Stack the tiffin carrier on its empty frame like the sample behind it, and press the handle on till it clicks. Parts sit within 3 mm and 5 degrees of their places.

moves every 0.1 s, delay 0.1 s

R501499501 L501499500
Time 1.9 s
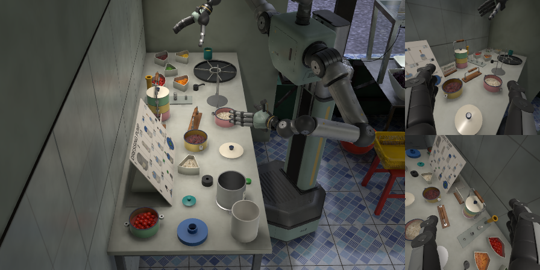C538 R485718727445564446417469547126t500425645i523574647m500574647r477574647e556685833 L550758621436517575577506564126t500576645i523426647m500426647r477426647e669761584

B495498496
B483493486
B469488475
B459485467
B456484465
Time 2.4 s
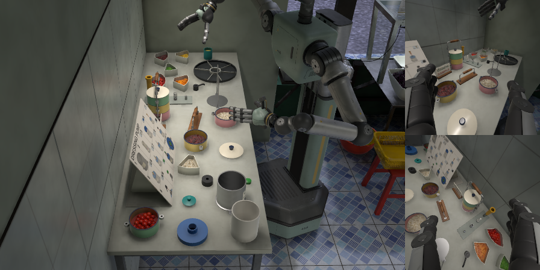C538 R496718746442564449421470553126t500425645i523574647m500574647r477574647e574685846 L553757635441517579581506559126t500576645i523426647m500426647r477426647e670761590

B462485470
B476491481
B492497493
R498501494
hold
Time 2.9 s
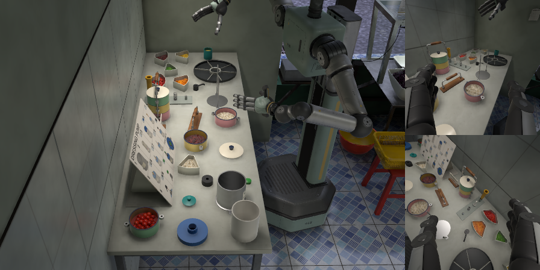C538 R506718762439564453424470558126t500425645i523574647m500574647r477574647e591684857 L557758648446517583584506554126t500576645i523426647m500426647r477426647e671761597

hold
hold
hold
hold
hold
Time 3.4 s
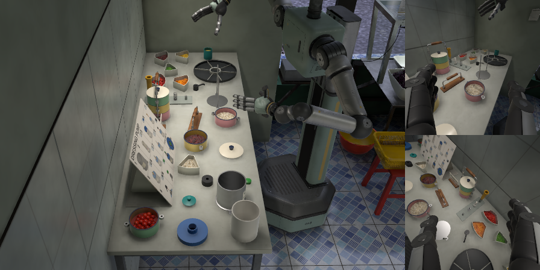C538 R507718763439563453424470558126t500425645i523574647m500574647r477574647e591685858 L557757649446517583584506554126t500576645i523426647m500426647r477426647e671761597

hold
hold
L500503505492500503500
L497506512483499507500
L494509517476500510500
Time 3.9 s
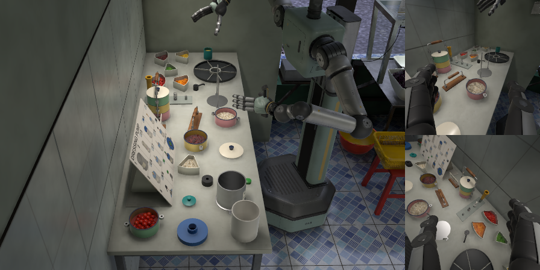C538 R507718762439564453424470558126t500425645i523574647m500574647r477574647e591685858 L556759651445524580583517553126t500576645i523426647m500426647r477426647e671760595

L492512520470501511500
L491514522467503511500
L491514522467505510500e462483484
L492512520469506508500e452496492
L493511519471507506500e444504499
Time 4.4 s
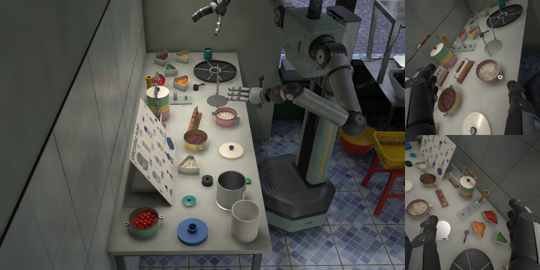C538 R507718762439564453424470558126t500425645i523574647m500574647r477574647e591685857 L550767662442556560579557524126t500576645i523426647m500426647r477426647e655752588

L493511519473508504500
L493511519473509503500
L492510519473510503500e425496514
L493508517476509502500e434476508
L494507514480508500500e444458503
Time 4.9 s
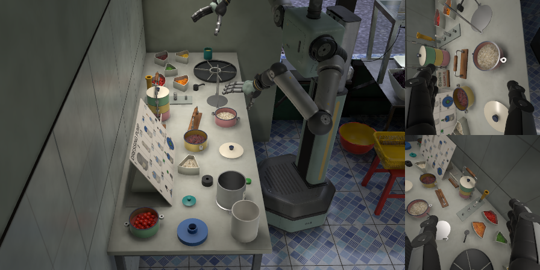C538 R506718762439564453424470558126t500425645i523574647m500574647r477574647e591685857 L546774672446576536575563480126t500576645i523426647m500426647r477426647e620749591

L495507513481508499500e448450504
L495508513481509499500e448446512
L495509514481510498500e449445519
L495509515480511496500e448445529
Re499498500 L494511517478512495500e447445543
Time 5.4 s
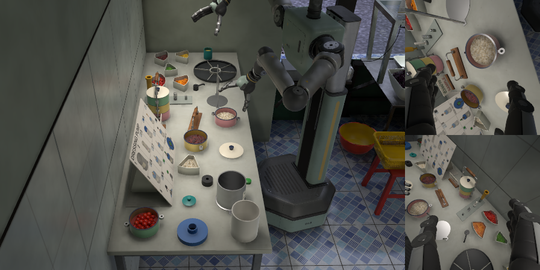C538 R507718762439564453424470558126t500425645i523574647m500574647r477574647e591685858 L542779680453587515570547446126t500576645i523426647m500426647r477426647e592720599

L492516520474516493500e445445559
L491522521472518491500e449450574
L491525521473517489500e459459580
L493525518476516489500e470470578
L495521514483513491500e482483562
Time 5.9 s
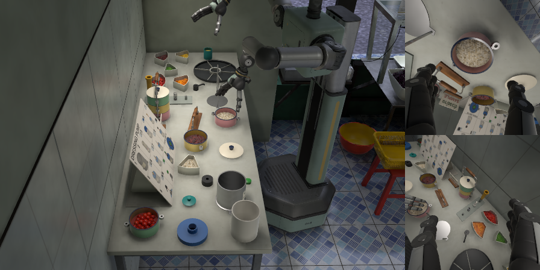C538 R506718762439564453424470558126t500425645i523574647m500574647r477574647e591684857 L537791690469593482552501414126t500576645i523426647m500426647r477426647e568695638

L498514508490508494500e490494541
L501506502496503497500e496498519
hold
hold
L501499500
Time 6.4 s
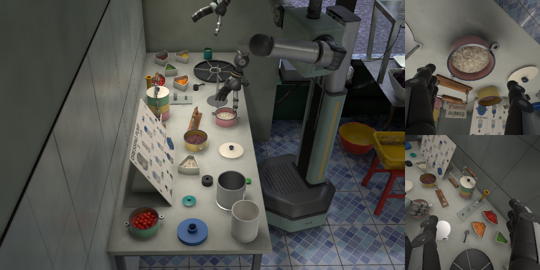C538 R507718762439564453424470558126t500425645i523574647m500574647r477574647e591684857 L536795692473593475545489412126t500576645i523426647m500426647r477426647e566692648

L501504500
L500514499500501500500e498501508
L500522498e498498512
L499524497e497504512
L499523497e496511507
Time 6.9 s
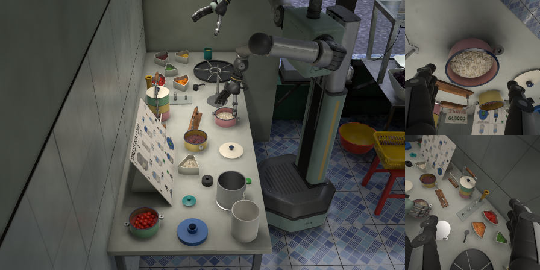C538 R507718762439564453424470558126t500425645i523574647m500574647r477574647e591684857 L535803691473593475545489411126t500576645i523426647m500426647r477426647e565693651

L499520497
L499516497
L501512498
L501507499
L501503499
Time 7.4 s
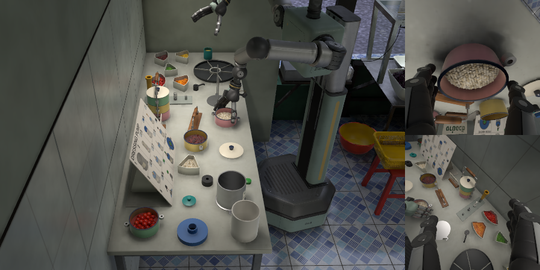C538 R507718762439564453424470558126t500425645i523574647m500574647r477574647e591684857 L535812691473593475545489411126t500576645i523426647m500426647r477426647e564699652

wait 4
L502499499
hold
L502499499
hold
hold
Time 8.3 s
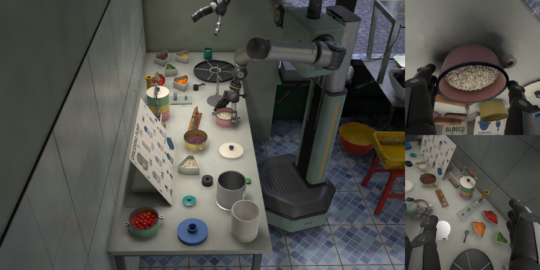C538 R507718762439564453424470558126t500425645i523574647m500574647r477574647e591684857 L535812690473593475545489411126t500574645i523428647m500428647r477428647e564699652

Lt500498500i500502500m500502500r500502500
Lt500495500i500505500m500505500r500505500
L501499500t500492500i500508500m500508500r500508500
Lt500490500i500510500m500510500r500510500
Lt500490500i500510500m500510500r500510500
Lt500491500i500510500m500510500r500510500
Lt500501501i500499500m500501501r500499500
Lt500495503i500501501m500504502r500499501
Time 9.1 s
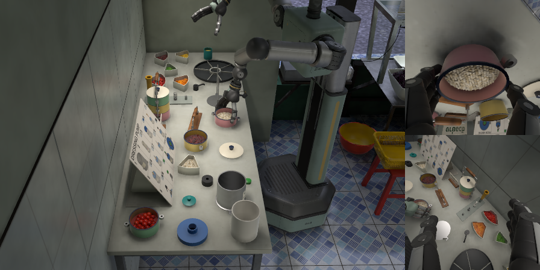C538 R507718762439564453424470558126t500425645i523574647m500574647r477574647e591684857 L535812691473593475545489411114t500568645i523438647m500436646r477440647e564699652

L501499499t500487504i500504502m500507502r500503502
Lt500484504i500507502
L501499499t500484502i500510501m500511501r500508500
L501489499500501500500m500512501r500507500
L502477499500502500500
L502463499501507500500
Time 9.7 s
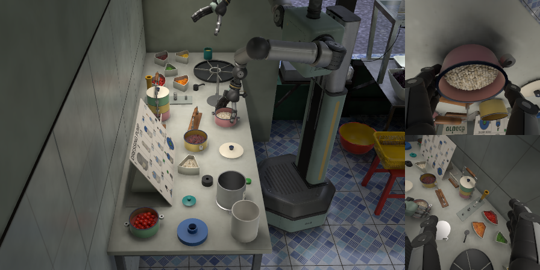C538 R506718762439564453424470558126t500425645i523574647m500574647r477574647e591684857 L535809690473593475544489411111t500565646i523438647m500436646r477441647e565695651

L502452500501512499500e513465483
L502448499501514498500e516463483
L502449499501515497500e518466482
L501450499501516498500e520468481
L500449500501517498500
